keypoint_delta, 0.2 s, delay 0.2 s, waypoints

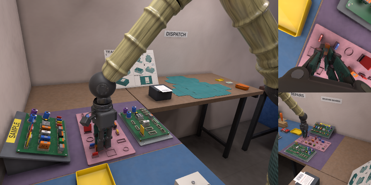R -109 419 525, -1 100 1, -58 -1 82, 12. Base. Camera 448, 2 37 93, 100 -6 0

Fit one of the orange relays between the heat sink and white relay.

R499493501494499509508500490
